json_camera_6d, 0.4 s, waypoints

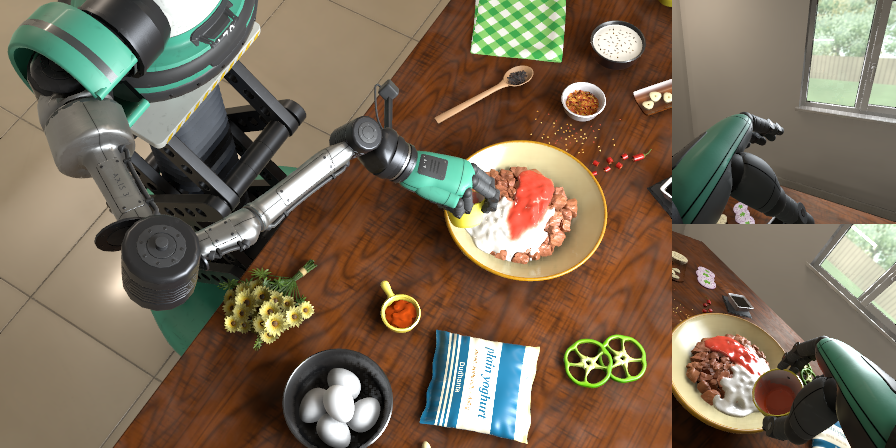R 195 -34 1434, 36 49 80, 91 3 -42, 54, tips 15 11 124, 24 81 125, 6 79 125, -10 43 56, -22 42 51. L 298 -335 1193, 40 90 16, -87 32 37, 96, tips 15 12 123, 21 -106 124, 4 -106 125, -13 -107 122, -28 -104 102. Camera 1383, -5 -48 -88
{"right": {"position": [0.195, -0.034, 1.434], "rotation": [0.227, -0.874, 0.431, 0.906, 0.026, -0.424], "gripper": 0.054, "thumb": [0.015, 0.011, 0.124], "index": [0.024, 0.081, 0.125], "middle": [0.006, 0.079, 0.125], "ring": [-0.010, 0.043, 0.056], "little": [-0.022, 0.042, 0.051]}, "left": {"position": [0.298, -0.335, 1.193], "rotation": [-0.280, 0.285, -0.917, -0.873, 0.322, 0.367], "gripper": 0.096, "thumb": [0.015, 0.012, 0.123], "index": [0.021, -0.106, 0.124], "middle": [0.004, -0.106, 0.125], "ring": [-0.013, -0.107, 0.122], "little": [-0.028, -0.104, 0.102]}}

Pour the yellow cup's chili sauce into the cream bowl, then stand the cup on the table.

{"right": {"position": [0.144, -0.042, 1.444], "rotation": [0.259, -0.955, 0.142, 0.890, 0.180, -0.418], "gripper": 0.039, "thumb": [0.016, 0.026, 0.122], "index": [0.023, 0.073, 0.124], "middle": [0.006, 0.072, 0.123], "ring": [-0.010, 0.043, 0.056], "little": [-0.022, 0.042, 0.051]}, "left": {"position": [0.297, -0.335, 1.193], "rotation": [-0.280, 0.286, -0.916, -0.873, 0.322, 0.367], "gripper": 0.096, "thumb": [0.015, 0.012, 0.123], "index": [0.021, -0.106, 0.124], "middle": [0.004, -0.106, 0.125], "ring": [-0.013, -0.107, 0.122], "little": [-0.028, -0.104, 0.102]}}
